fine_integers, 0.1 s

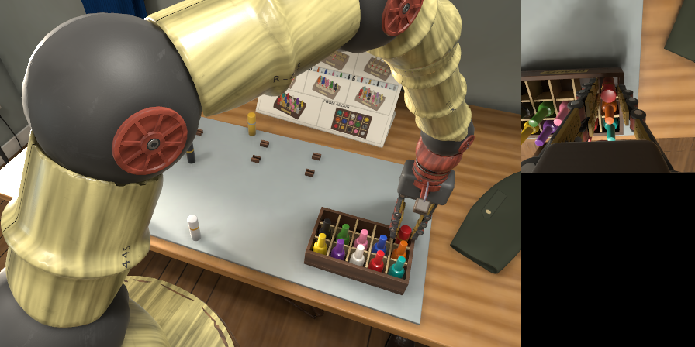R 589 -285 95, 0 0 -100, 10 -99 0, 30. Base. Camera -22 -247 820, 61 32 -72, 45 -89 -1
58863,-28450,9492,-31347,-1581,-45,3025,0,0,0

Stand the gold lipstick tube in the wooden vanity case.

58888,-28463,10043,-31350,-1583,-46,3025,11,0,2
